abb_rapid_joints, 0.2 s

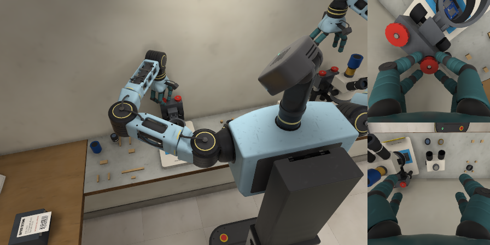R joints 147 61 -110 100 123 -116 -48, 381 -303 1291, 0 0 -100, 0 100 0, 101, tips 18 -59 131, 19 59 131, -19 59 131, -19 -59 131. L joints 103 61 -97 93 95 -91 -10, 511 324 1074, 5 0 -100, -74 67 -4, 20, tips 19 18 131, 19 -18 131, -19 -18 131, -19 18 131. Torso joints 753. Base. Camera -395 339 1875, 68 -7 -73, -19 -98 -8
T_ROB_R: MoveAbsJ [147.5,61.0,-110.1,99.8,122.9,-115.6,-48.5], vmax, fine, tool0;
T_ROB_R: g_MoveTo 101.5;
T_ROB_R: Set_thumb [18.4,-59.1,131.2];
T_ROB_R: Set_index [18.6,58.6,131.2];
T_ROB_R: Set_middle [-18.6,58.7,131.3];
T_ROB_R: Set_ring [-18.6,-58.5,131.3];
T_ROB_L: MoveAbsJ [102.6,60.7,-96.8,93.1,94.7,-91.4,-10.2], vmax, fine, tool0;
T_ROB_L: g_MoveTo 19.8;
T_ROB_L: Set_thumb [18.6,17.9,131.3];
T_ROB_L: Set_index [18.6,-18.1,131.2];
T_ROB_L: Set_middle [-18.6,-18.4,130.8];
T_ROB_L: Set_ring [-18.6,18.5,130.7];
Set_torso [752.6];
Set_base [0.0,0.0,0.0];

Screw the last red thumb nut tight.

T_ROB_R: MoveAbsJ [147.4,61.2,-110.1,100.2,122.8,-115.4,-48.4], vmax, fine, tool0;
T_ROB_R: Set_thumb [18.4,-59.7,131.1];
T_ROB_R: Set_index [18.6,58.4,131.1];
T_ROB_R: Set_middle [-18.6,58.7,131.0];
T_ROB_R: Set_ring [-18.6,-58.5,132.0];
T_ROB_L: MoveAbsJ [102.1,60.8,-96.4,93.2,94.5,-91.4,25.9], vmax, fine, tool0;
T_ROB_L: g_MoveTo 12.8;
T_ROB_L: Set_thumb [18.6,12.9,131.3];
T_ROB_L: Set_index [18.6,-13.1,131.2];
T_ROB_L: Set_middle [-18.6,-14.4,130.8];
T_ROB_L: Set_ring [-18.6,14.5,130.7];
Set_torso [754.3];
Set_base [0.1,0.2,0.0];
